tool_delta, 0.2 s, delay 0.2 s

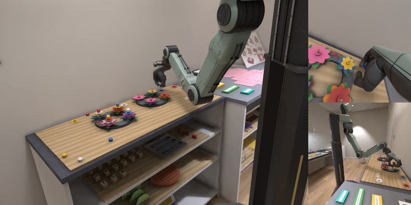R 10 443 1393, 0 100 1, -44 0 90, 7, tips 22 38 129, 24 75 131, 8 52 90, -13 48 80. Base. Camera 514, -2 37 93, 100 6 0

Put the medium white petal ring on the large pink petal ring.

R412463500501500503500t500500500i500500500m500500500r500500500 B500500500
